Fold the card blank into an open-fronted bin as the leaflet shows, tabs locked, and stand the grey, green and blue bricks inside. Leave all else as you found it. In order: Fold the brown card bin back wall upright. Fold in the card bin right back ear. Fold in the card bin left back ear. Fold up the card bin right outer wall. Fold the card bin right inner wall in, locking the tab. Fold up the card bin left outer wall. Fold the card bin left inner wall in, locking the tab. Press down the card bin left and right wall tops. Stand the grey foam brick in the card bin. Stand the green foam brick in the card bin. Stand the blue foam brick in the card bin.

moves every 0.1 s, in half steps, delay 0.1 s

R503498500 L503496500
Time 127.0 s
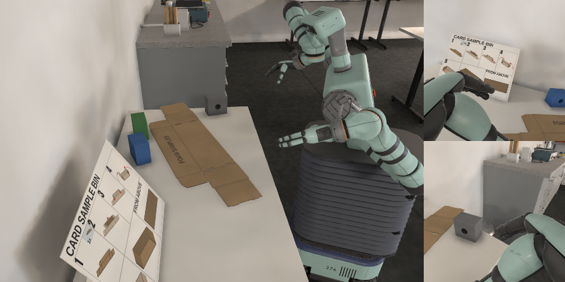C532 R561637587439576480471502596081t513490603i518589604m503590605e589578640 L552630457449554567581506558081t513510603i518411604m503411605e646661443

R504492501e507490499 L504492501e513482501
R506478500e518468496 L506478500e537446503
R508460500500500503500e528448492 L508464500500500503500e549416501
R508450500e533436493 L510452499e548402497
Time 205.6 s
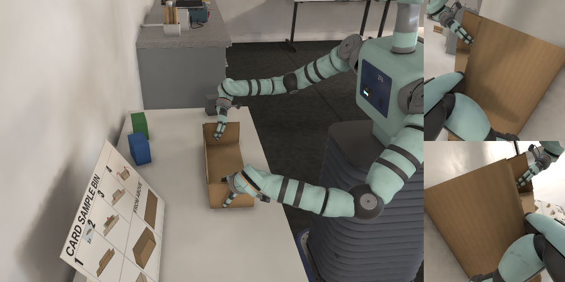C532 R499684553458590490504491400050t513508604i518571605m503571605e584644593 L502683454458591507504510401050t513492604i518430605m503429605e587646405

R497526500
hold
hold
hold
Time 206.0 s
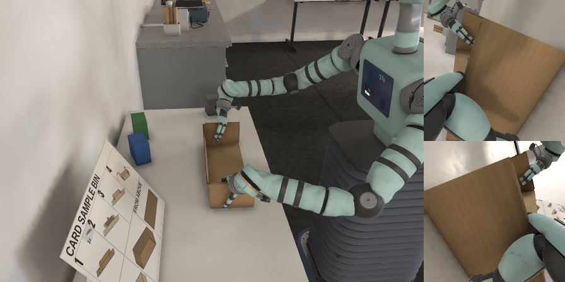C532 R499685552459591491503491400050t513508604i518571605m503571605e583644592 L502684454460591507505510401050t513492604i518430605m503429605e586646405

hold
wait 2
R496498504 L499506496
R496474504 L499480496e508504492
R496436501 L499438499
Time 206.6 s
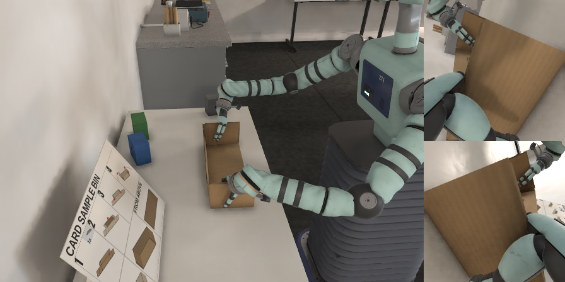C532 R499684553460591491503492400050t513508604i518571605m503571605e583644593 L502683454460592507505509401050t513492604i518430605m503429605e586646405

R507402504 L507402496
R527396516500502503500 L527398476501496504500
R541410533499506501500 L541414453501492501500
R555442552499510501500 L552446434500490500500
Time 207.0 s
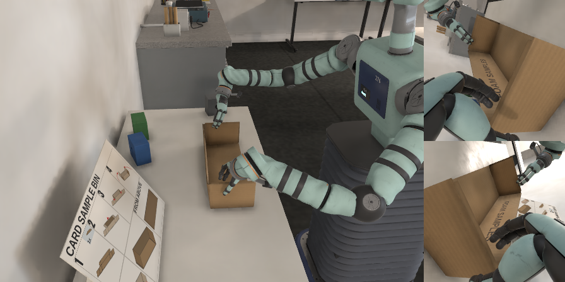C532 R499668555458590492502492400050t513508604i518571605m503571605e584638600 L503667451457590505506508401050t513492604i518430605m503429605e587641398

R565470565500512500500 L559474421500488500500
R572484572499514499500e579494554 L565486415501486499500
R575488575499514499500 L569488414501486499500
R575490575500514500500 L568490412500486500500e583488448
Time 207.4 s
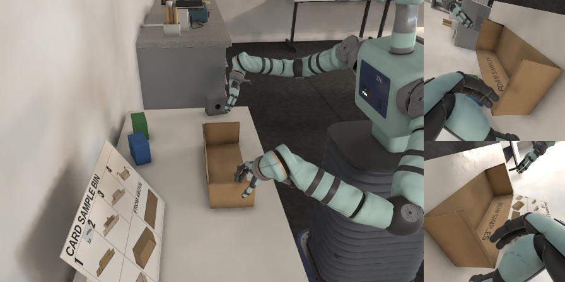C532 R513659568457590495493491401050t513508604i518571605m503571605e599634614 L516659435457590501515509401050t513492604i518430605m503429605e600638382

R571490571500514500500 L564490417499488499500e581486456
R557492557500510497500 L552492431500490497500
R540494542500506497500 L538496451501492499500
R520498523501504499500 L518498473
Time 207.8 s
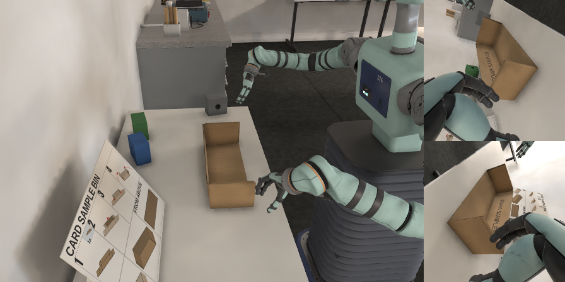C532 R528656583456590499484491402050t513508604i518571605m503571605e617631622 L529656418457590497524509403050t513492604i518430605m503429605e618634372

R507500507 L506500492499498499500
hold
hold
hold
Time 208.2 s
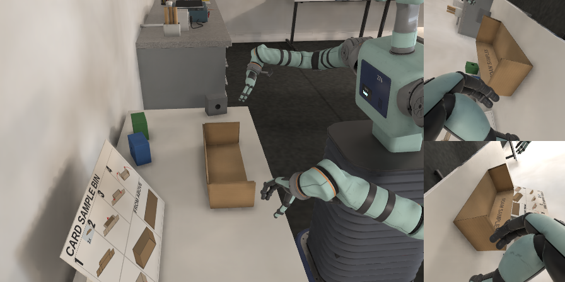C532 R530656586457590500482492402050t513508604i518571605m503571605e620630623 L531656415457590497526509404050t513492604i518430605m503429605e621634371

hold
L504498499
R504498501 L506498497
hold
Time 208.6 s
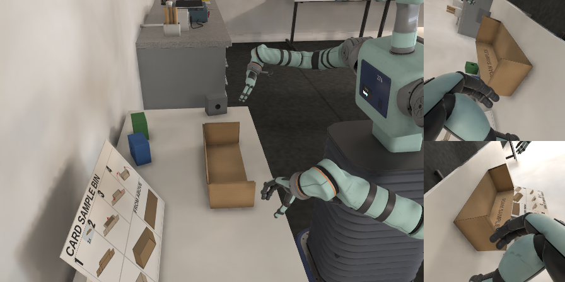C532 R530656586457590500482492402050t513508604i518571605m503571605e620630623 L532656415457590496526508404050t513492604i518430605m503429605e621633371

hold
R503498500 L503498500
B501497503
B504488509
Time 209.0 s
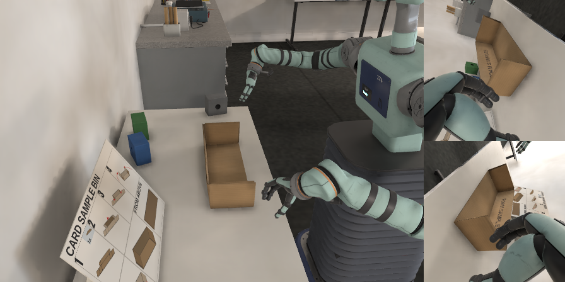C532 R530656586457590500482492402050t513508604i518571605m503571605e621629623 L532656414457590496526509404050t513492604i518430605m503429605e622633371

B508477517
B512466525
B516457533
B519450539
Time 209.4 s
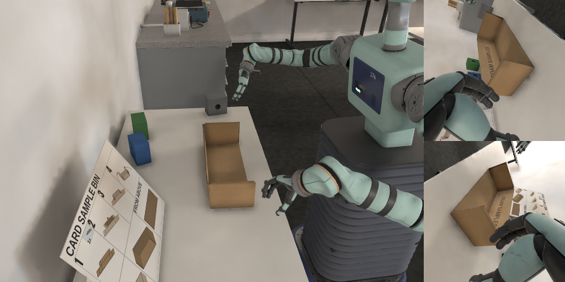C532 R520656589457590498488492401050t513508604i518571605m503571605e611630631 L533657418457590494532509406050t513492604i518430605m503429605e624633379

B521445542
B522442544
B523441546
B522442544
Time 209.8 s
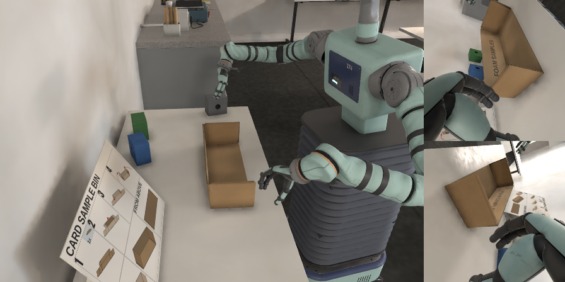C532 R498657596458590492501492400050t513508604i518571605m503571605e583630648 L532656427459590488544509411050t513492604i518430605m503429605e628633399

B520446541
B518453536
B515461530
B511471522
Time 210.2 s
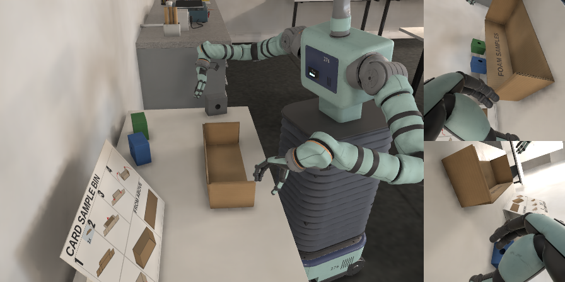C532 R477657599459590487513491401050t513508604i518571605m503571605e554629661 L531656436460590483554508416050t513492604i518430605m503429605e630633420

B506483513
hold
hold
hold
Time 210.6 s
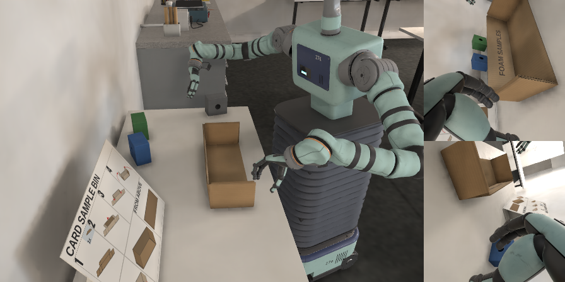C532 R471657599460590486516492402050t513508604i518571605m503571605e543629665 L531656438461590482557508418050t513492604i518430605m503429605e631633427

hold
hold
R511502514499498501500t500497500i500503500m500503500 L506496494500498500500
R531504525499496501500t500491500i500509500m500509500 L518496482500496500500
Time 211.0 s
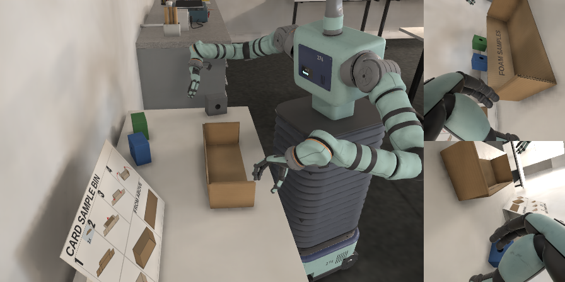C532 R471657599459590486517492402050t513508604i518571605m503571605e544629664 L531656438461590482557509418050t513492604i518430605m503429605e630633427

R549506538499494501500t500486500i500514500m500514500 L531496469500492500500
R562510551497492503500t500484499i500514499m500516500 L540496458500490500500
R566514558497492503500i500510499 L544498451500488500500
R568516559497492503500 L545498449500488500500
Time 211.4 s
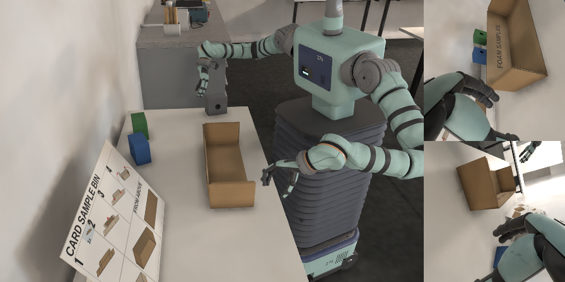C532 R483659608458589482522490403081t513492604i518586605m503586605e555630669 L538656430462590480562509422050t513492604i518430605m503429605e636631427

R569516561497490503500 L547498448499488499500
R569516561497490503500 L545498446499486499500
R566514558497490503500 L542498449500486500500e533500510
R564514555499492501500 L540496455500488500500
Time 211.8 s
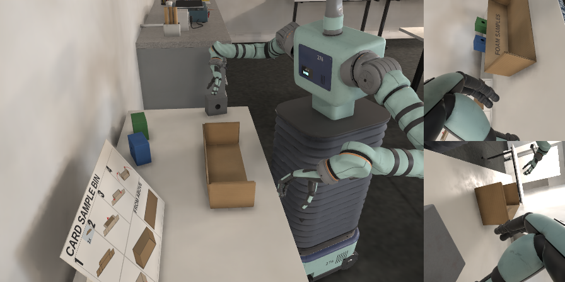C532 R498663621457587477528488405081t513489603i518589604m503590605e574632673 L548656418464590476570509429050t513492604i518430605m503429605e646629428

R551512545499494501500 L531498466499492499500
R534508531499494501500 L521498479499494499500
R517504517 L511496489
hold
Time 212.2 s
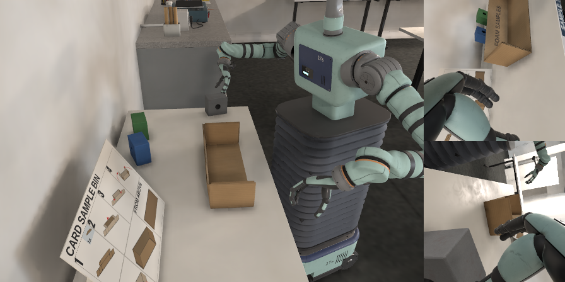C532 R507665629457586473533488406081t513489603i518589604m503590605e586632673 L554656411466590474574509433050t513492604i518430605m503429605e650629430

L500498500
R503498500
hold
hold
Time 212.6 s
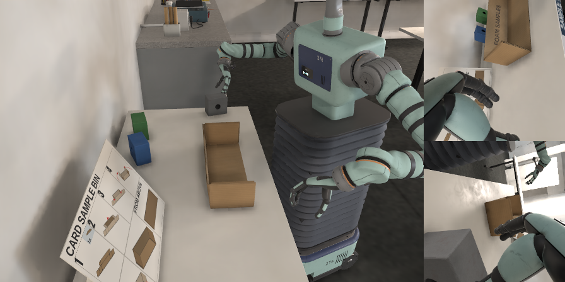C532 R507665630457586474533488406081t513489603i518589604m503590605e587631673 L554656411466590474574508433050t513492604i518430605m503429605e651629430

L501496501
L500496503
hold
L501496501
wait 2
R497508500t500504501i500499500
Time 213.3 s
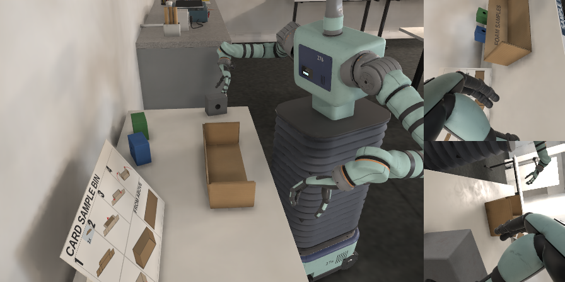C532 R507665630457586474533488406081t513489603i518589604m503590605e587631673 L553656411466590474574508433050t513492604i518430605m503429605e651628430

R490522499t500509502i500496501m500498500
R487528499t500502501i500497501m500497500
R487530499
R487530499
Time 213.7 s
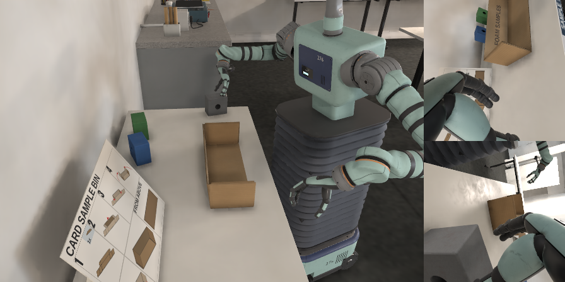C532 R505670629457586473533488406079t513495605i518586605m503588605e585634672 L553656411466590474574508433050t513492604i518430605m503429605e651628430

R487530499500498500500
R487528499
R490524499
R494512500
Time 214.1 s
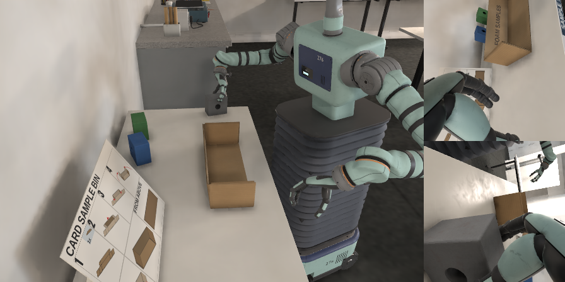C532 R502677629458586473534487407081t513492604i518586605m503587605e581638670 L553656411466590474574508433050t513492604i518430605m503429605e651628430

R500502500
hold
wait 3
R500498500i500501500
R499498501
